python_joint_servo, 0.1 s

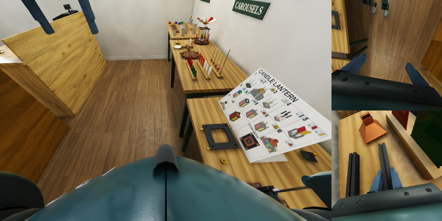R joints 46 87 -148 51 -41 54 129, -129 -714 16, -70 10 -70, 13 99 1, 22. L joints 147 35 -128 78 -47 101 -148, 462 250 492, 0 0 -100, 0 100 0, 110. Torso joints 502. Base. Head 0 49. Camera 108 0 567, 66 0 -75, 0 -100 0
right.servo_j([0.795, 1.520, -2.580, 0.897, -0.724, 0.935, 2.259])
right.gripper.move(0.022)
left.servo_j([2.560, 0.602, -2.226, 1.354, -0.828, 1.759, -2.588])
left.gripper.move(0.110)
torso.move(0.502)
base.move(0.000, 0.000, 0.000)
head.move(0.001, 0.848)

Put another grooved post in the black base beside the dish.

right.servo_j([0.791, 1.517, -2.580, 0.897, -0.713, 0.938, 2.252])
right.gripper.move(0.001)
left.servo_j([2.560, 0.601, -2.226, 1.353, -0.827, 1.760, -2.587])
